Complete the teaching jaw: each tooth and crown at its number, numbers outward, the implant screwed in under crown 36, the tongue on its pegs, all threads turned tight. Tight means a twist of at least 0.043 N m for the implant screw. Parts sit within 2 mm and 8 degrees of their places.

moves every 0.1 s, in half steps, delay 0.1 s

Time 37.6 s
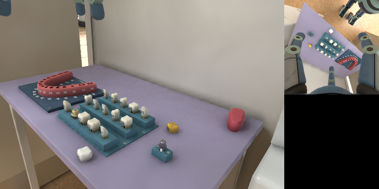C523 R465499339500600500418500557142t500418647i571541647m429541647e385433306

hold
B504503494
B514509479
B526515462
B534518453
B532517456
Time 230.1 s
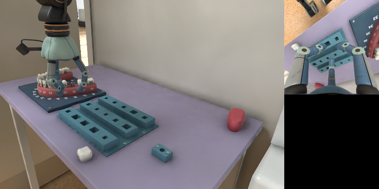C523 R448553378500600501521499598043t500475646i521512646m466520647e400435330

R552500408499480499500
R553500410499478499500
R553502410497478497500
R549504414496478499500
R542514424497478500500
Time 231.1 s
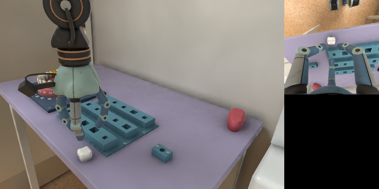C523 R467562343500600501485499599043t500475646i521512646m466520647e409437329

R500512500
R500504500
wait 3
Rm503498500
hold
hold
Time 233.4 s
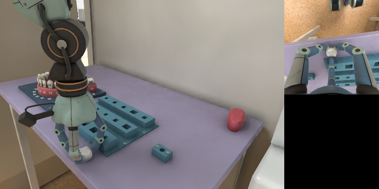C523 R465575342500600501485500599040t500475647i521512646m470517646e418441332

Rm498502501
Rm497502501
Rm496503501
R501506501497500503500t500505501i497498501
Rm498502501
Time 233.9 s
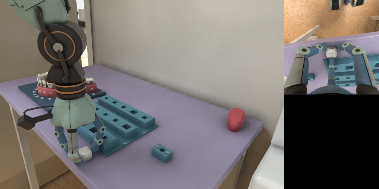C523 R465576342502600501485499599039t500476647i521512647m470517646e418441332

Rt500505500
Rt500504499i496497499
Ri496498499
hold
Rm498501500
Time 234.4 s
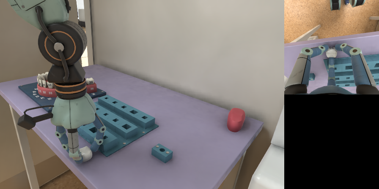C523 R465576342502600501485499599030t500482646i515509646m471517646e418441332

hold
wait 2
R500492500
R500476500497498503500m499501500
R501456501499490501500
R499440504499480501500
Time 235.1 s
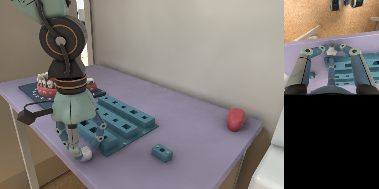C523 R465571342501600500482500598031t500482646i515509646m470517646e414439331

R493430516499472501500
R489428531500470500500
R481442551500468500500
R474460570500466500500
R471478585500466503500
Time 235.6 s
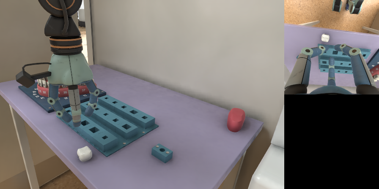C523 R461554353502600500454501589031t500482646i515509646m470517646e400435328

R468492594500466503500
R467502598501466501500
R465504600503466500500
R467504598501466501500
R468504597501466501500
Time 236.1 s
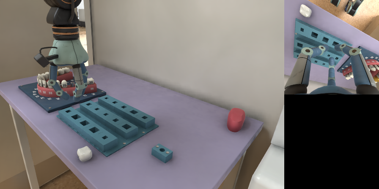C523 R452553378501600499429501570031t500482646i515509646m470517646e403436333

R465506600501466501500
R465506600503466500500
R467506598503466500500
R468504597501466501500
R468506597501466501500
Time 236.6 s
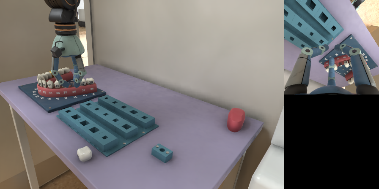C523 R443554405501600499410502543031t500482646i515509646m470517646e407441345

R469506590501468501500
R472504578501468501500
R477502567501466501500
R484502551503466500500
R487502537503468500500
